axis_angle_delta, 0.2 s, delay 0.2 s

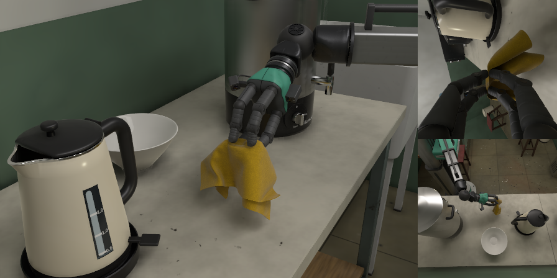R 524 -674 146, 88 3 -47, -47 -1 -88, 0, tips 18 -4 146, 18 11 145, -18 7 146, -18 -8 146. Camera 1111 -345 479, -74 -51 -44, -55 83 -3

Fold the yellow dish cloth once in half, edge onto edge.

position: 0.0 0.0 0.0; rotation: 0.07 -0.98 0.18 0.1; thumb: 0.1 2.4 -1.5; index: 0.0 -3.4 -2.1; middle: 0.0 -3.5 -2.4; ring: 0.0 3.5 -2.3
